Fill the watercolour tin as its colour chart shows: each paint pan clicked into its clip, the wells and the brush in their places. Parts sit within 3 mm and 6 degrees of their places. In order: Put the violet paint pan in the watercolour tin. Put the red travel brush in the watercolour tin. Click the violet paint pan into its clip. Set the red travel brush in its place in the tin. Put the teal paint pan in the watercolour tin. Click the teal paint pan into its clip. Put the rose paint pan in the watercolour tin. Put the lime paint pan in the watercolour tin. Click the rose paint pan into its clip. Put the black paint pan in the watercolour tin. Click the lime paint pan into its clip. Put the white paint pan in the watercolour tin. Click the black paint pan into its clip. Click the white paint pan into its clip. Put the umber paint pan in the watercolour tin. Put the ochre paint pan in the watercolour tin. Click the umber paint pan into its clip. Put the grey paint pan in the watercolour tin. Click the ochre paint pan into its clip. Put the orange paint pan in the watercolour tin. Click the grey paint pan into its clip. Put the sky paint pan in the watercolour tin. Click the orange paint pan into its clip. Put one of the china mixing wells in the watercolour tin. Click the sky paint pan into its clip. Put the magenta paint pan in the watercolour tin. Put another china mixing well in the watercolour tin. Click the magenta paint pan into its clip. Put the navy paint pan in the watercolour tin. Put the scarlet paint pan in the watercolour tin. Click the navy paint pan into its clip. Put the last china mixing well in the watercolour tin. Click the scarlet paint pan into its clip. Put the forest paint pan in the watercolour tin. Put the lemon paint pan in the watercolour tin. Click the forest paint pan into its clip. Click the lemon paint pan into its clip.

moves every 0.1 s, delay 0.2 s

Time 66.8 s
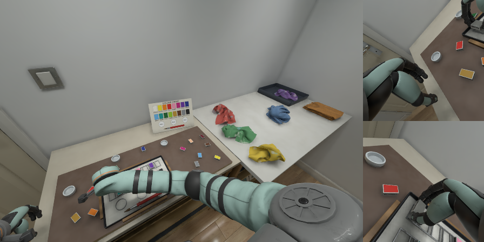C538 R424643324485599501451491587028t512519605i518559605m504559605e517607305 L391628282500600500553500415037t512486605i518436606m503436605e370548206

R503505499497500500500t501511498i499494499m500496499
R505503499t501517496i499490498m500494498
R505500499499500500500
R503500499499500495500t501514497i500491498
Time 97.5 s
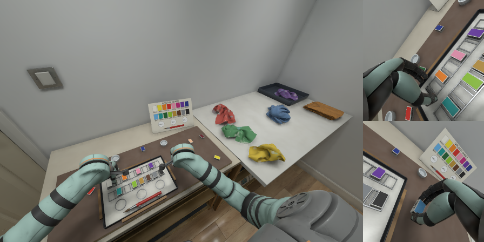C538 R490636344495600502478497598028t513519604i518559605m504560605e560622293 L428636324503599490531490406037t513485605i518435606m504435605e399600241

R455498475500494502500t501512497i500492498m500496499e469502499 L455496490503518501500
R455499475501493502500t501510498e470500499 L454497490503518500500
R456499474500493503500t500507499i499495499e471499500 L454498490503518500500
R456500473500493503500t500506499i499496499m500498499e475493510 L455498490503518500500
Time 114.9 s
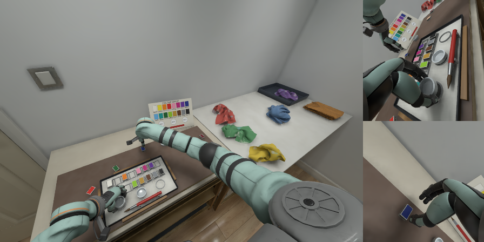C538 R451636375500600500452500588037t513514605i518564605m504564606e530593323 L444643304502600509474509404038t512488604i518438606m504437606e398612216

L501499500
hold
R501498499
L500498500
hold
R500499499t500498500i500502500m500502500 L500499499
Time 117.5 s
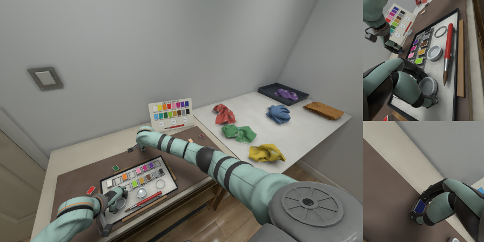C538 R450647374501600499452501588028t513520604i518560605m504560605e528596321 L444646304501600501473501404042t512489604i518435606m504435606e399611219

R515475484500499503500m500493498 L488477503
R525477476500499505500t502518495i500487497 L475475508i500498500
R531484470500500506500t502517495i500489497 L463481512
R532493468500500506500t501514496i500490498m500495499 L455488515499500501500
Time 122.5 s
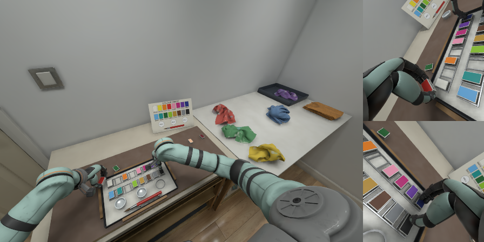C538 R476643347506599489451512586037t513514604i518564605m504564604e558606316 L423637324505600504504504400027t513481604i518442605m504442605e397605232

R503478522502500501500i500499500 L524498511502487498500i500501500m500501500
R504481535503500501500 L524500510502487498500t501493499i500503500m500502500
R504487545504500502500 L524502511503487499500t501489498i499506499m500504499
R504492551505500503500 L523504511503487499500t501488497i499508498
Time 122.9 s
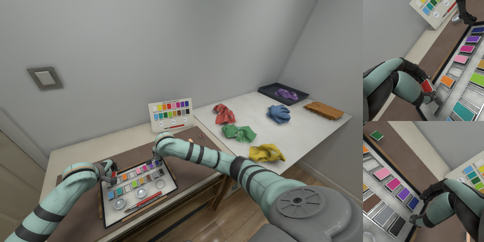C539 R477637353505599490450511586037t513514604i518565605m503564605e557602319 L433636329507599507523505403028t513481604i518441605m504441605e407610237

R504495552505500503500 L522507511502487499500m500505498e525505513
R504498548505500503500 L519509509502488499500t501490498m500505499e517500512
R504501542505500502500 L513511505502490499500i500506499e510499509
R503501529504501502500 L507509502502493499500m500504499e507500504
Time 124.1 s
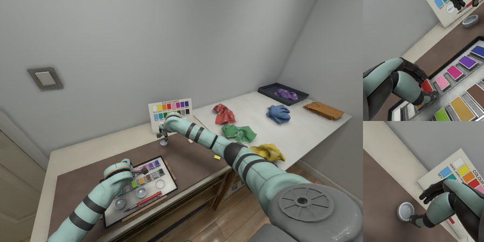C539 R479636386500600500451500587037t513514604i518564605m503564605e553594325 L446643336508599514550509414027t513481604i518442605m503442605e420612244

R499498498 Lt500492498
Lt500491498i500505499m500503499
hold
R500499499t500497500i500503500m501503500 Lt500490498i500506499m500504499
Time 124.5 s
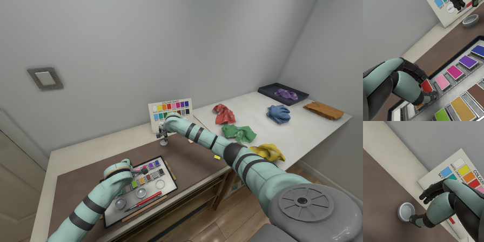C538 R479636386500600500451500587037t513514604i518564605m503564605e553595325 L446643336508599514550509414027t513481604i518441605m503441605e420612244

R499505498t500492500i500508500m501509500 L500503498500501500500
R498512497 L499507497500502500500
R498514498500500499500 L498504496
R499512498 L499500495
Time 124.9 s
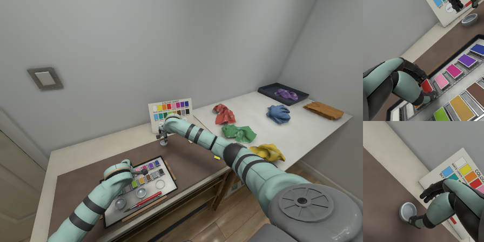C539 R478640386500600500451500587051t513508604i518571605m504572605e552596324 L445645336508599514548508413027t513481604i518442605m503441605e419612243

R500511498 L500500497496500502500t501491498
R499509498 L501501500491500504500i500505499
R500507499 L501501501491500505500t500492499
R500505499 L501500500493500504500t500493499
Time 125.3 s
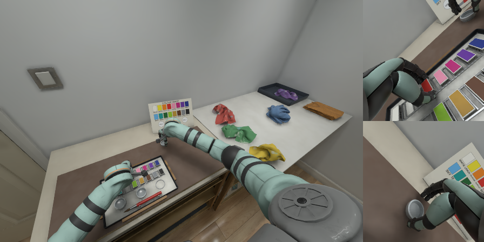C538 R478645386500600500451500587053t513507604i518572605m504573605e551597323 L445646335504600506548503412027t513480604i518441605m503441605e421612245

R500502498 L500499499496500502500
hold
Lt499493499m500503500
Li500505499
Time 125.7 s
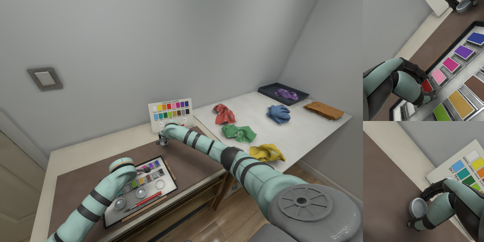C539 R478647385500600500451500587053t513507604i518572605m504573605e550598323 L445646335501600501548500412027t513481604i518441605m503441605e423610247

Lt499494499
Li500504499
Rt500506500i500495500m500495500 Lt500497500i500502500m500501500
R500499499 L500500498t500499500i499500500m500500499
R500500499t500506500i500495500m500495500 Lt500501500i500499500m500499500
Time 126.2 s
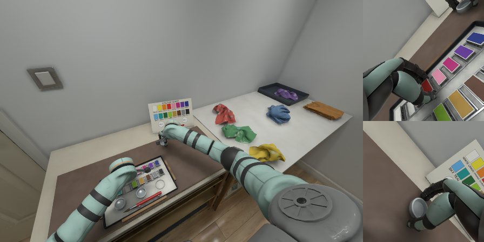C539 R478647386500600500451500587052t513507604i518571605m504572605e550598323 L446646335501600501548500412028t513481605i518441605m503441606e423610247

Rt500505500i500495500m500495500 Lt500502500i500499500m500498500
Ri500497500m500499500 Lt500503500i500498500m500497501
Rt500512498i500492499m500496499 L500499499t500503500i500497500m500496501
Rt501520496i500487498m500493499 L500493499t500503500i500496500m500496500
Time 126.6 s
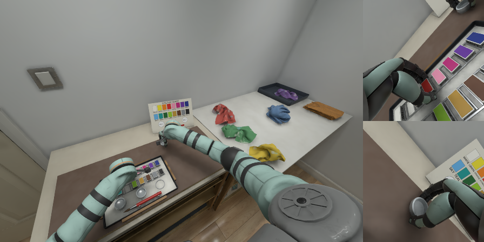C538 R478647386500600500451500587039t513514605i518565605m504566605e550598323 L446646335501600501548500412032t513483605i518439606m503439606e423611247

Rt501515497i500490498m500495499 L500485499
R500492495500498500500t501512498m500495499 L502485494496499498500i500499500e499495505
R500482488501497500500t501508499i499494499m500497499 L508492486489499496500e500494507
R501477477501493501500t501506499i499496499 L509500485489499496500m500501500e501496506
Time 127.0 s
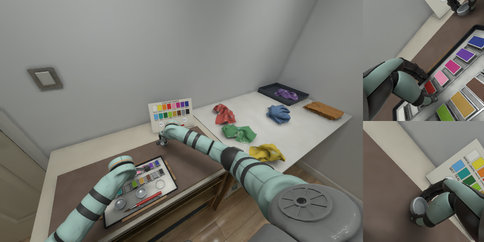C539 R478646385500600500450500586035t513516604i518563605m504564605e551598323 L446642334502600498548497412038t513486605i518435606m503435606e423610248

R501478464501487501500t501504500m500498500 L504508491494499498500
R501483455501484501500i500497500m500499500 L500510497
R501488451501483501500t500503500i500498500 L500509497
R501493450501482501500 L500503497e497498501
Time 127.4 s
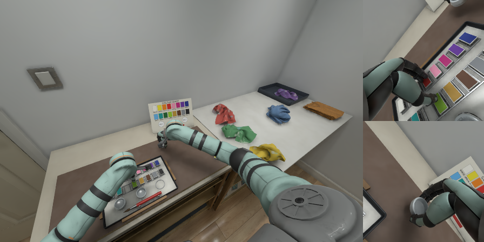C538 R478637371498600503436497577037t513515605i518564605m504564605e561599321 L448643331506599489549488414038t513486605i518436605m503436605e423609250

R501497450500482501500t500502500i500498500 L499493497m501500500e492493504
R501499450500482502500m499500500 L492483501500497500500i500502500e491490507
R502500449500481502500i500499500 L480476508503490501500e494490508
R502503448500482502500t500502500 L468480513504485503500e495490508
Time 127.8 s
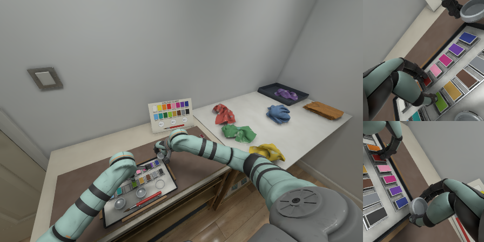C539 R479636346495600504416493554037t513514605i518564605m503565605e572600316 L446639331506599490553488416038t513486605i518436606m504436605e420607251

R501507449500482502500m501500500 L460488517505483504500e494488509
R501511457500484501500 L458495518505483504500e493487509
R501514470500487501500m500499500 L461501517505485504500
R500512482500491501500 L471503512504489504500
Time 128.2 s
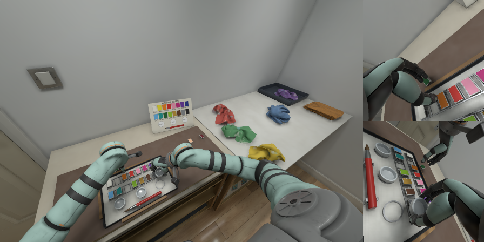C538 R480640327492600504405491531038t513514605i518564605m504565605e578603311 L429635340502600497572497431038t513486605i518436606m504436605e418602255

R500504492 L487501504
L497498500501499501500
L500498498
hold
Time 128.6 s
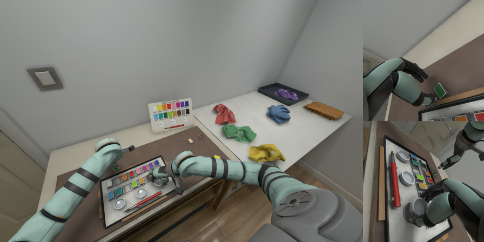C539 R480642324491600503404490526038t513514605i518564605m503565605e579604309 L423636342500600500577500436038t513486605i518436606m504436605e417600256

R500502499t500501500 L500504500t500502500i500498500m499498500
R501506498500501499500 L499512502
R502506498501501499500 L499515502
R502503498 L500515501
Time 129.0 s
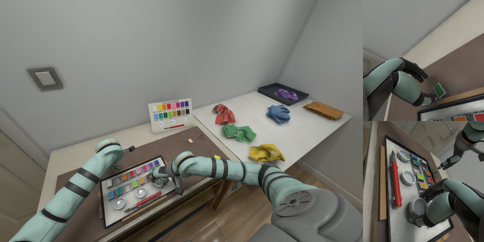C538 R480644324491600503404491527038t513514605i518564605m503564605e579604309 L423639343499600500577500436040t513487605i518435605m503434605e418600256

R502501498500500498500 L500512500
R500500498499500495500 L500508499
R499500499498500494500t500502499 L498505500
R498500499498500494500 L493502503
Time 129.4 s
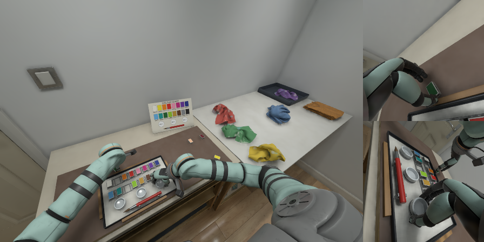C538 R481646324495600503404494527038t513514605i518564605m503565605e578604309 L423645343499600500577500436041t513487605i518434605m503434605e419600257

R499500499499500496500 L492501504
R500499499500500498500t500503500i500498500 L496503502
Rt501505500i500497500 L499502500
Rm500498500 L500500499
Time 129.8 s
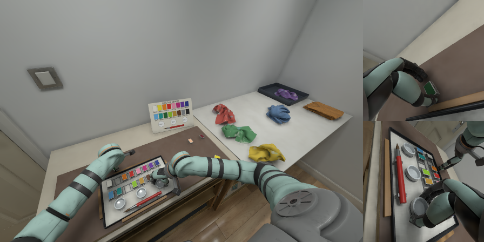C539 R481646324501600501404501527037t513515604i518564605m503565605e576604311 L421647345500600500577500436041t513488605i518434605m503434605e419599258

hold
Rt500503500
Rt500502500
Ri500498500m500499500
hold
Rt500502500 L500497498
hold
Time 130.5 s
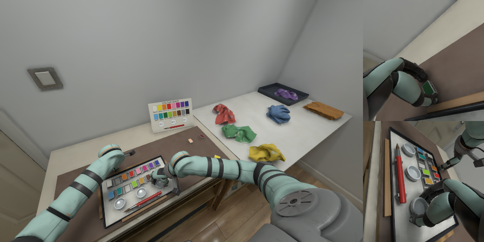C538 R481646324501600501404501527037t513515605i518564606m503565606e576604311 L421647345499600500577500436041t513488605i518434605m503434605e419599258

hold
Rt500501499i500499499
hold
Rt500501500i500499500 Lt500496500i500503500m500503500
R500499499m500499500 L500500499t500494500i500505500m500505500
R500500499t500500501i500500501m500501500 Li500505500
Rt500499500i500501500m500502500 Lt500495500i500505500m500505500
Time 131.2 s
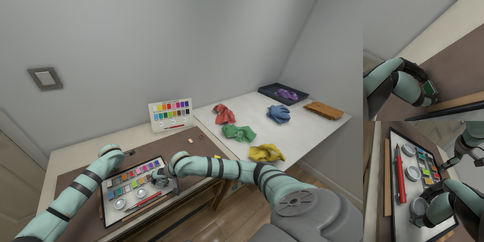C539 R481646324501600501404501527038t513514604i518565605m503565606e576604311 L421647345499600500577500436038t513486605i518436606m503435605e419599258

Rt500498500i500502500m500503500 L500499499t500496499m500501500
R499498499t500497500i500503500m500503500 Lt501487497i499508498m501504499
R499496499t500495500i500506500m500504500 L500498498t502479494i499514496m501506498
R500489499i500504500 L500493498t502478494i499515496m500507498
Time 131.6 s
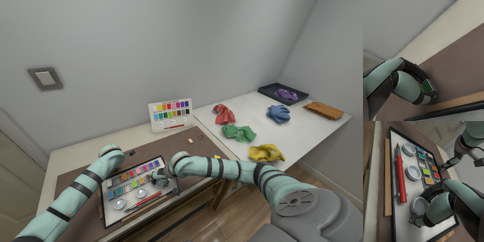C538 R481646324501600501404501527041t513513605i518566606m503567606e576604311 L421647345499600500577500436029t513481605i518440606m503440605e419599258

R502483500m500501500 L501488497t502480494m500507498
R513480505500501500500t500499500 L504485494501501499500t501483495i500513497m500506499
R526481512500502500500i500499500 L507483491502503499500t501486496i500510497m500505499e492502493
R535485518500502500500 L511483487502505500500t501489497i500509498m500503499e490505490
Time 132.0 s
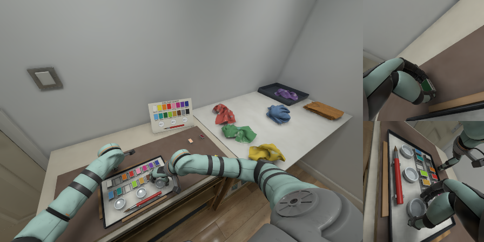C539 R482642324501600501404501527049t513509605i518570606m503570606e578600313 L422644345500600500577500436026t513479604i517441605m503441605e418600256

R541489521500503500500 L514485484503506500500t501491498i500507498
R544492522499503500500 L516489482503507499500t501492498i500506499m500502499
R544494522500503500500 L517491480502508499500
R544496523500503500500 L518494479502507499500
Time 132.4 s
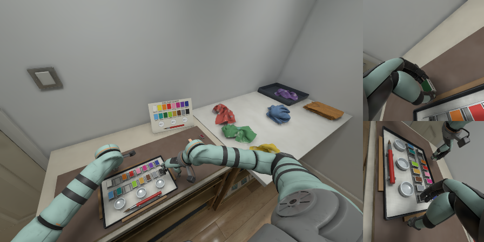C539 R498636333501600501405501531048t513509605i518570606m503570606e594588312 L427638339500600505572503430027t513480604i518441605m503441605e414604251

R544496523500503500500 L518496480503507499500t501490498i500507498m500503499
R544497523500503500500 L518499480503507499500t501489498i500508498
R544498522500503500500 L518501480502507498500t501488498e495507485
R544498522500503500500 L517503480502507498500t501487497i499509498m500504499
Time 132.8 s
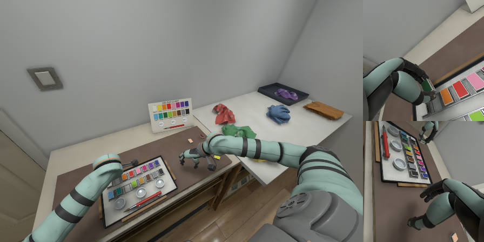C539 R518634344500600500406500535048t513509605i518569606m503570606e606573307 L435636331502600509563505423027t513480604i518441605m503441605e413609243

R544499522500503499500 L516506481502507499500
R544499523500503499500 L514508484502506499500t501489497i499508498m500503499
R543500523500502500500 L510509488502505498500t501490498i500507499
R539502519500502500500 L506509492502504499500
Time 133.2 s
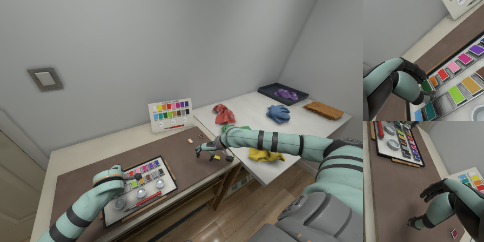C538 R540635356500600500408500540048t513509605i518569606m503570606e612563303 L443639322506599512554508416027t513480604i518441605m503441605e411612237

R532503515500502500500 L503508495501503499500
R518501508 L501504497t501491498
R505499502 Li500506498
Lt501492499m500502500
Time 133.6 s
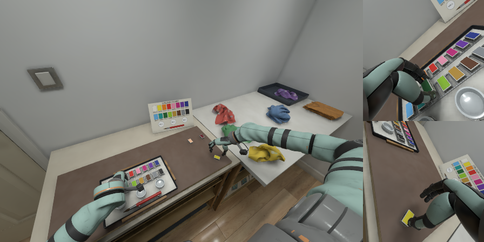C538 R553636363499600499409500542048t513509605i518569606m503570606e613564300 L445643320507599514550508414027t513480604i518441606m503441605e410613234

hold
R500500498t500502500i500498500m501497500 L500499499t501490498
R499506497i500499499m501498499 L500504499501501500500
R499512497500501499500t501511499i499493499m500496499 L500508499501502500500t501491498
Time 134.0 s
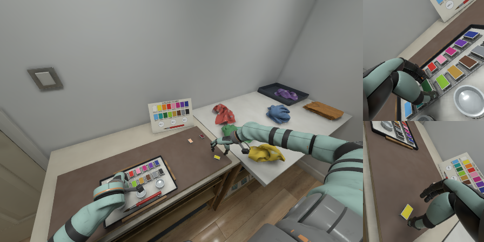C538 R554636363500600500409500542048t513509605i518569606m503569606e613564300 L445643320508599514550508414027t513481605i518441605m503441605e410613234

R499513497t500503500i500498500m500499500 L499505497t501492498
R498512497501500500500t500508499i500493500m500496500 L498501495499500500500
R498511497t499497500i500502500m500500501 L499500496495500502500i499505499e501498506
R500510498i500502500m500501500 L500500499492500505500t501491498i499506499e506496514
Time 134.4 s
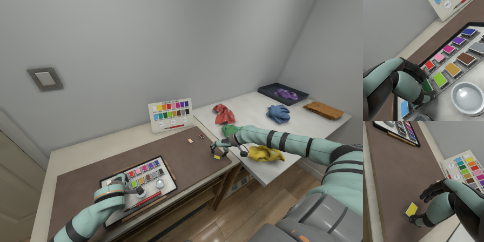C538 R554642362501600500410501543038t513515605i518565605m503566605e613568300 L445645320508599514549509413027t513480604i518441605m503440605e409614233

R500507499 L501500501491500505500t501489498i499508499m500503499
R500504499t500498500 L501500501492500504500t500489497i500509498m500504498
R499502498 L500500500
R499499498 Lt501489498
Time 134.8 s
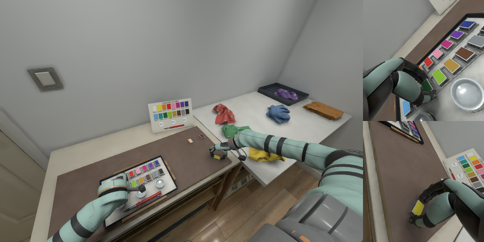C538 R553646362500600500410500543041t512513605i518566605m503567605e612572299 L445646319502600503548501413027t513480604i518441605m503440605e412612238

L499499498500500500500m500503500
Lt501486497i499509498
Rt500503500i500497500m500497500 Lt501490498i499507499
R500499499t500505500i500495500m500495500 Lt500497499i500502499m500501499
